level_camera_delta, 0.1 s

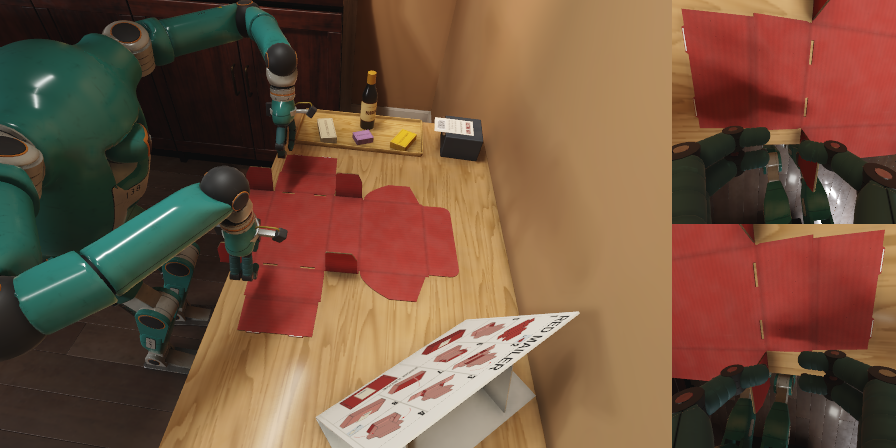R -153 626 477, 2 98 19, -9 19 -98, 25, tips 0 -22 130, 12 20 131, -12 20 130. L -119 627 832, -1 98 -20, -9 -20 -98, 25, tips 0 22 130, 12 -20 131, -12 -21 131. Base. Camera 1499, 2 73 68, 100 -3 0

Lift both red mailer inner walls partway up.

R520516455500500500500t500500500i500500500m500500501 L529516540500500500501t500500499i500500500m500499500 B500500500
